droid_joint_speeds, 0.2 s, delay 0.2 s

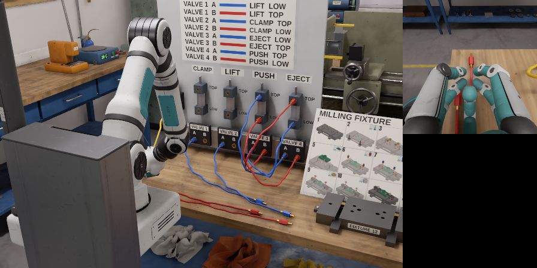R joints -11 38 123 85 49 -11, 469 275 47, 0 77 -64, 59 -52 -62, 24, tips 0 -25 147, 23 -8 147, 8 12 147, 12 -17 93, -13 -4 147. Torso joints 716. Base. Camera -719 -664 799, 81 45 -38, 47 -88 -3

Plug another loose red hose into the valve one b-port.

[-0.24, 0.17, -0.15, 0.24, -0.08, -0.02, 0.85, 0.000, 0.000, 0.000, 0.000, 0.000, 0.000, 0.000, 0.000, 0.000, 0.000, 0.000, 0.000, 0.000, 0.000, 0.000, 0.000, 0.000, 0.000, 0.00]
